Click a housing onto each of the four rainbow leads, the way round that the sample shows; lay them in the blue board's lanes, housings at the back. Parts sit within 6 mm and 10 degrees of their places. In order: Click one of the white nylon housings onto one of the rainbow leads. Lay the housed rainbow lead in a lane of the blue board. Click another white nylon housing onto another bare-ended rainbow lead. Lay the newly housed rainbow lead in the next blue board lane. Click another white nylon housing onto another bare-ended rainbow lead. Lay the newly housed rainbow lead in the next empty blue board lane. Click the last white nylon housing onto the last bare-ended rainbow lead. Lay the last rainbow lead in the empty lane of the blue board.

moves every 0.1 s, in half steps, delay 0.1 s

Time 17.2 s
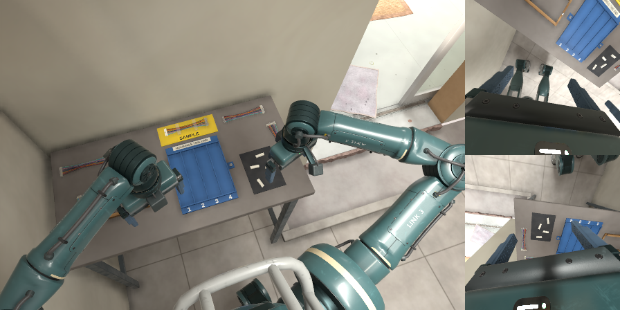C562 R532702346500600500421501439110e603651320 L456684313500600501579499561110e415642250

hold
R497502503497506503500
R492504506493518508500
R489516509486536517500
R483528513480556523460
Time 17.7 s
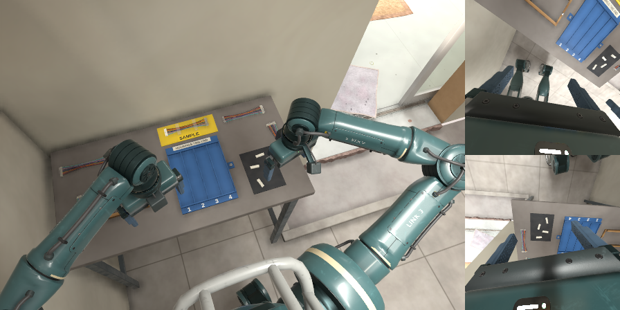C562 R531703347494600496413493450110e604653320 L455684313500600501579499561110e415642250

R482536515470568526460
R482540515464570526460
R483542513460568525460
R481542513455568521460
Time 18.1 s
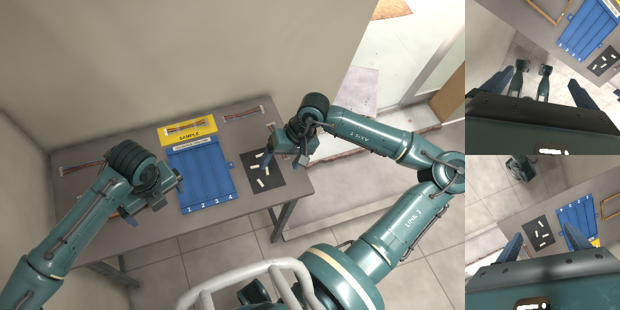C562 R527712350470593481405470502074e608668322 L456684313500600501579499561110e415642250

R481544515452564518465
R482546515447562514500e504598501
R482550515443560513500e499598497
R482554515440556510500e492584498
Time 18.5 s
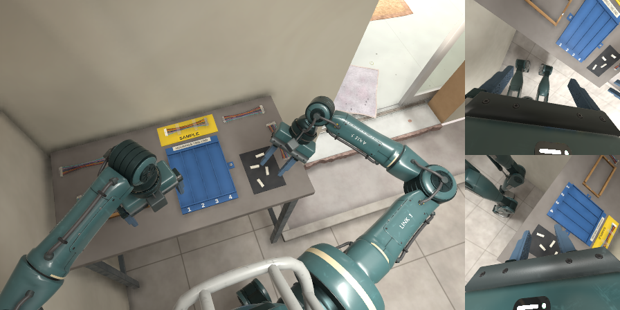C562 R524722353448578467422471556039e609688322 L456684313500600501579499561110e415642250

R481560515439550507500e488572498
R481568515439544506500
R486564512454532504500
R491550508479516501500
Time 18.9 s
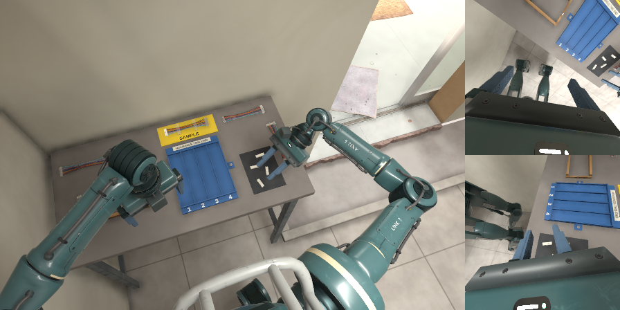C562 R520735356432560457445498584039e606703322 L456684313500600501579499561110e415642250

R497530503496504501500
R497512501500500500500
hold
R500500500
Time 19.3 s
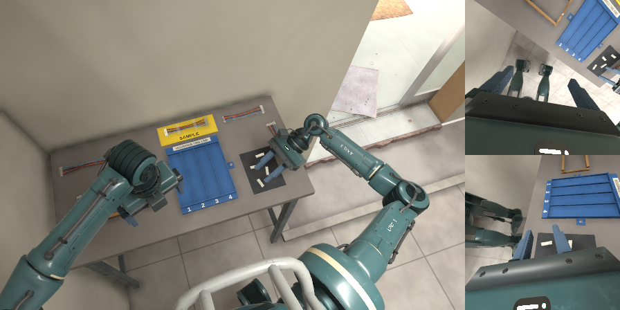C562 R519739356431559457447500585039e605705322 L455684313500600501579499561110e415642250

hold
R502508501
R502520501
R502536501
R500550500
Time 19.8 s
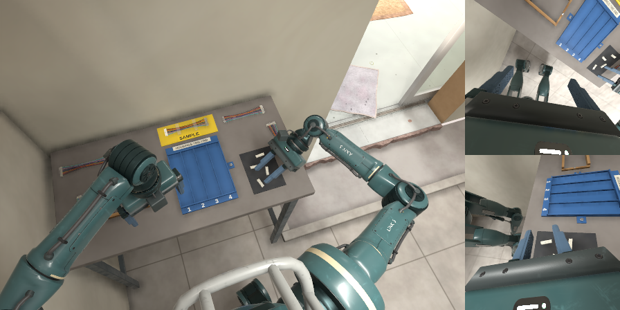C562 R520743356431559457447500585039e604707321 L456684313500600501579499561110e415642250

R500552500
R500542500
R502528501
R500516500
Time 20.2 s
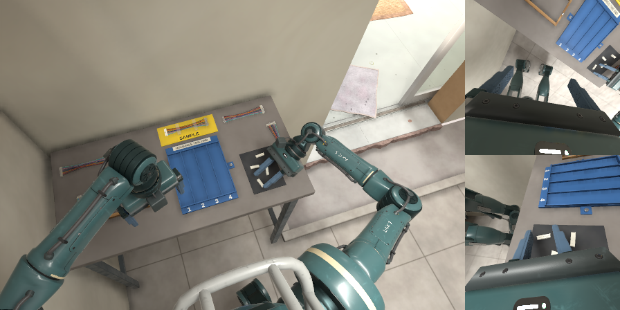C562 R520752356431559457447500585039e603711320 L456684313500600501579499561110e415642250

R500508500
R499504502
hold
R500502500
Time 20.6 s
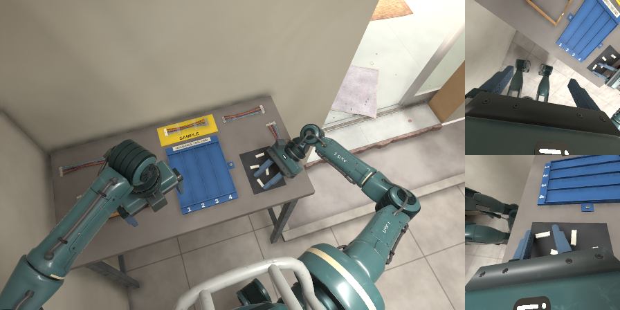C562 R520754356431559457447500585039e603712320 L456684313500600501579499561110e415642250

hold
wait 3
R500500500500500500461
hold
hold
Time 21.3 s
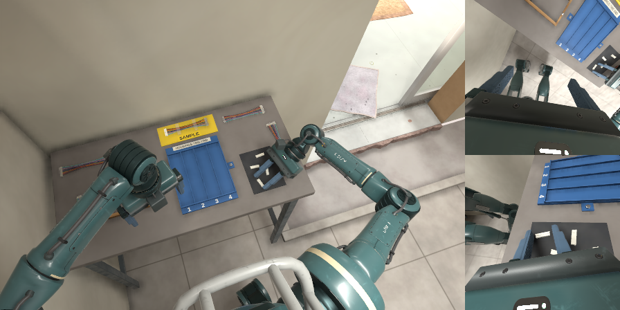C562 R520754356431559457447500585033e603712320 L456684313500600501579499561110e415642250

hold
hold
R500490500
R500474500
R502450501
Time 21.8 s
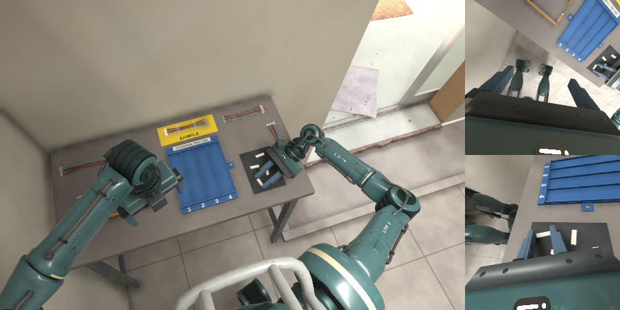C562 R520752356431559457447500585029e603711320 L456684313500600501579499561110e415642250

R501432498
R501416498
R501410498
R500428500
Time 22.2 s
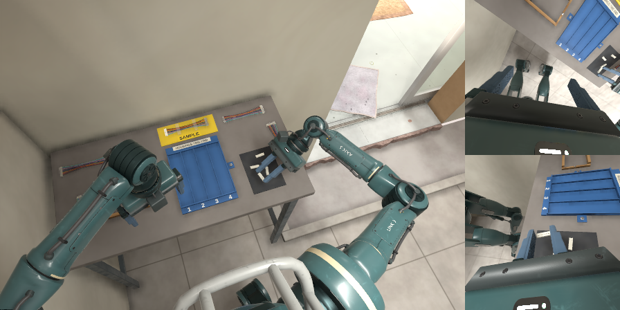C562 R520737356431559457447500585029e606702322 L456684313500600501579499561110e415642250

R500454500
R500478500
hold
hold
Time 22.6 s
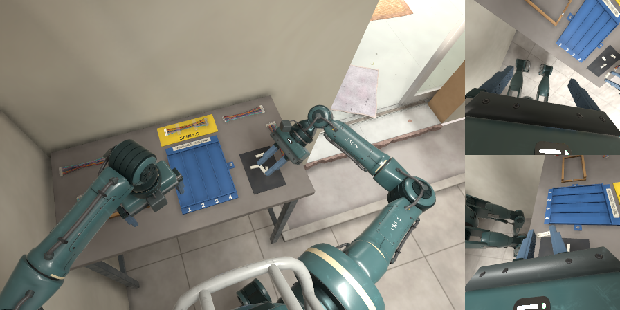C562 R520729356431559457447500585029e606700322 L456684313500600501579499561110e415642250

hold
B501499497
B505496488
B511492476
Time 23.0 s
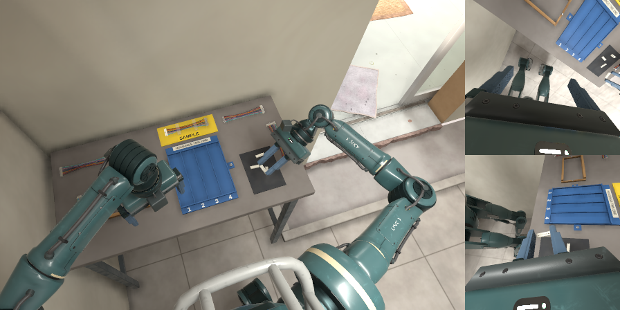C562 R522728357431559458448500585029e607700322 L457684314501600501580499560110e415642252

B516487462
B521483451
B525480441
B528477433
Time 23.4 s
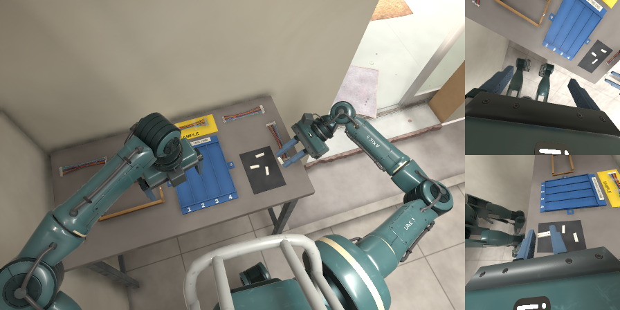C562 R539728365426559468460500592029e620700319 L469684332501600501587499549110e420642276

B530474426
B532473422
B533472420
B532473422
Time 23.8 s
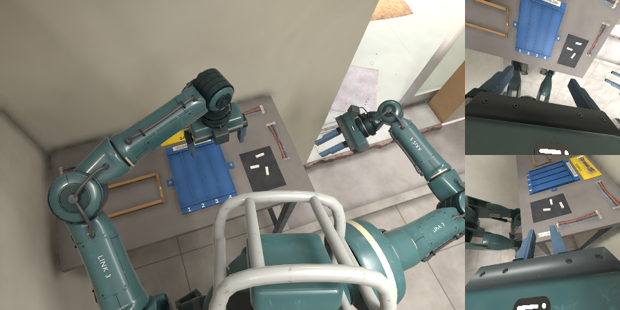C562 R567729372421559483479500598029e634700313 L492684353501600501595499531110e430642303

B530474425
B528476430
B526478438
B522482448
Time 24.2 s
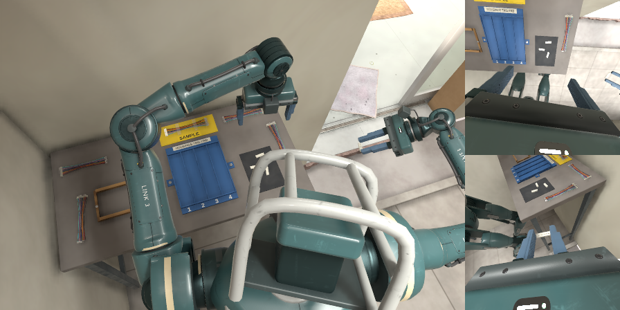C562 R598729374419558500500500600029e652700301 L521684371501600500600499510110e451642336

B517486459
B512491471
B507495484
hold
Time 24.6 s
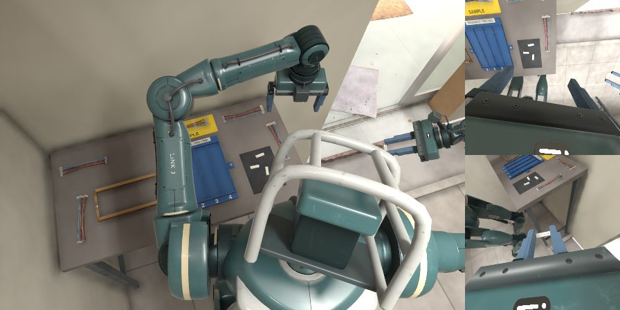C562 R615729372419558509511500599029e661700292 L538684378501600500600499498110e467642354

hold
hold
hold
hold
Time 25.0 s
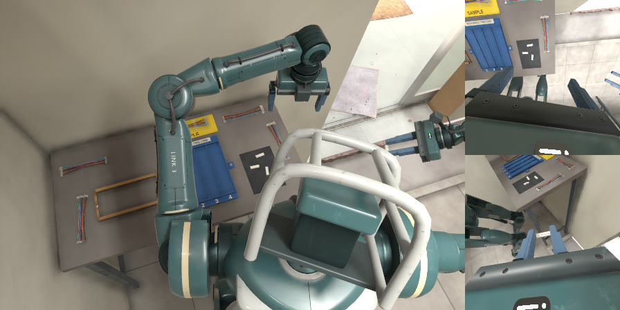C562 R615729372419559509511500599029e661700292 L537684378501600500600499498110e467642354

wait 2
L501506502500514500500
L503516503500530500500
L504528505500552500500
L505538507500572500460
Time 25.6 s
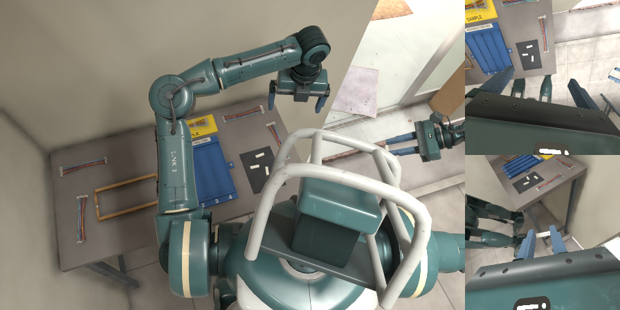C562 R615729372420559509511500599029e661700292 L538686379501600500599499484110e467645356

L505544507500582500460e502532516
L504546505500584500460e499532515
L504546505500584500460e499534515
L502546506500584500460e501536515
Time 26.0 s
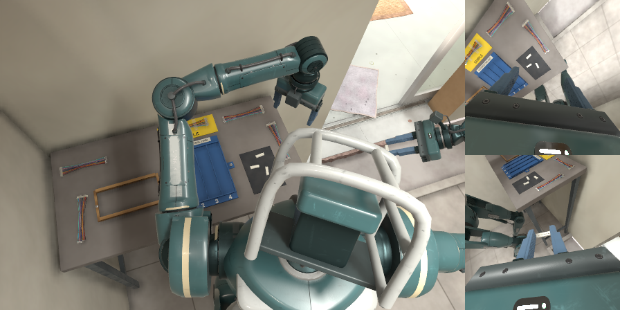C562 R615729372420559509511500599029e661700292 L539695380501600500573500432081e467652360

L502548506500584500461e500536513
L504546505500584500500e502536512
L505548507500584500500e502534512
L504550505500584500500
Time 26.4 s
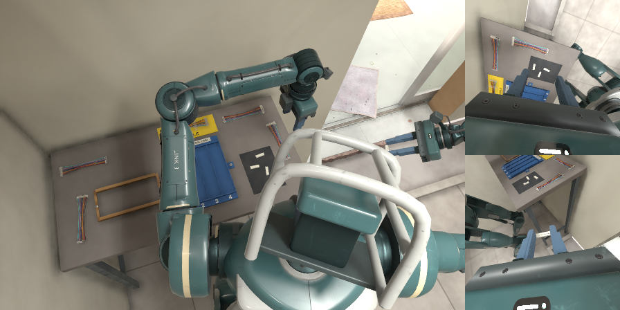C562 R615729372420559509511500599029e661700292 L539705381501600500521500402045e467660362

L504550505500584500500
L504552505500586500500
L504554505500586500500
L504556505500584500500e504528505
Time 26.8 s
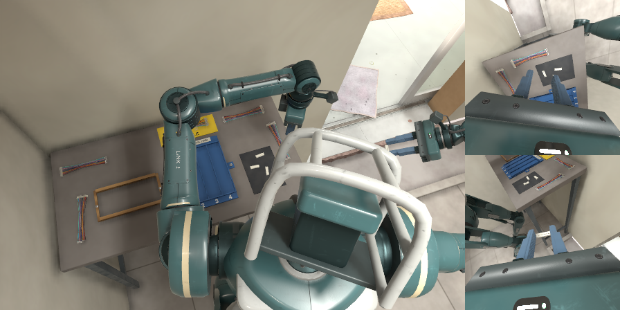C562 R615729372420559509511500599029e661700292 L540716383500600500461500408038e467669364

L505558507500584500500
L503562507500584500500
L503574507500578500500
L504580505500568500500
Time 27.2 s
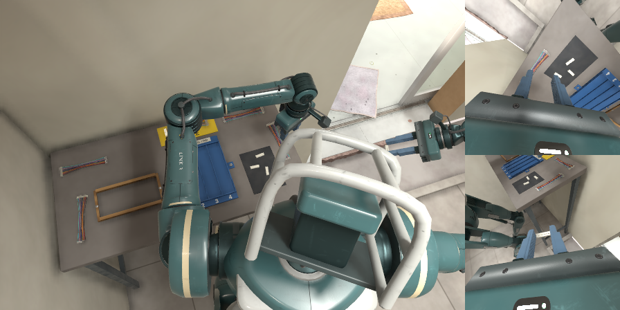C562 R615729372419559509511500599029e661700292 L541727384500600500420500441038e468674365

L503566503500544500500
L501546502500518500500
L498522501500504500500
L500508500
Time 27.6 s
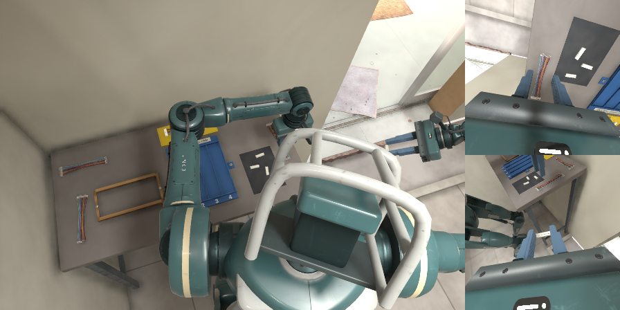C562 R615729372420559509511500599029e661700292 L541741385500600500404500470038e469682365

hold
hold
L500510500
L500524500
L499540498e504512500
